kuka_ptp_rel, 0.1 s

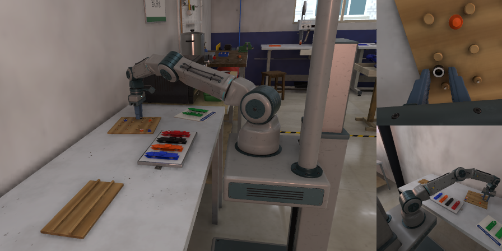R joints 20 70 -36 45 35 73 -44, 651 -380 24, 0 0 -100, 3 100 0, 27. Torso joints 486. Base. Camera 127 945 499, 18 -92 -36, -98 -18 -3

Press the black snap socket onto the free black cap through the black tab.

PTP_REL {A1 -0.04, A2 -0.03, A3 0.02, A4 0.23, A5 0.00, A6 -0.17, A7 -0.08}
